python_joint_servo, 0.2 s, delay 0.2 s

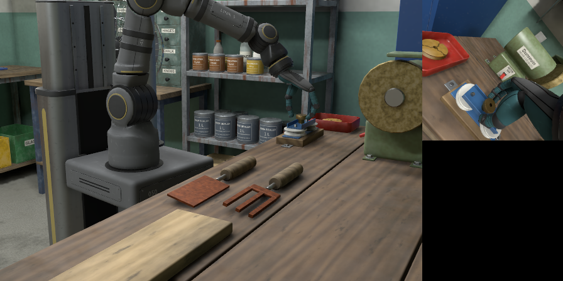R joints -7 2 44 114 -36 41 60, 372 294 66, -1 -1 -100, 97 23 -1, 34, tips 13 16 104, 18 62 105, 3 63 105. Torso joints 393. Base. Camera 1025 -797 312, -64 73 -25, 75 66 0
arm.servo_j([-0.122, 0.030, 0.768, 1.984, -0.635, 0.715, 1.050])
arm.gripper.move(0.034)
arm.move_thumb(0.013, 0.016, 0.104)
arm.move_index(0.018, 0.062, 0.105)
arm.move_middle(0.003, 0.063, 0.105)
torso.move(0.393)
base.move(0.000, 0.000, 0.000)

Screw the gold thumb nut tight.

arm.servo_j([-0.070, -0.024, 0.606, 2.029, 0.221, 0.495, -0.309])
arm.move_thumb(0.012, 0.016, 0.104)
arm.move_middle(0.004, 0.063, 0.105)
